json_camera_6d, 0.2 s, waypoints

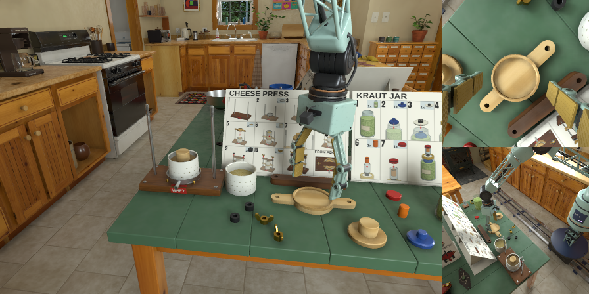R 264 96 805, 1 92 40, -48 -35 81, 128. Base. Camera 491, -2 -91 -40
{"arm": {"position": [0.264, 0.096, 0.805], "rotation": [-0.877, 0.199, -0.438, -0.481, -0.347, 0.805], "gripper": 0.128}, "base": [0.000, 0.000, 0.000]}

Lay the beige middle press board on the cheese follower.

{"arm": {"position": [0.264, 0.096, 0.805], "rotation": [-0.876, 0.210, -0.434, -0.482, -0.345, 0.806], "gripper": 0.128}, "base": [0.000, 0.000, 0.000]}
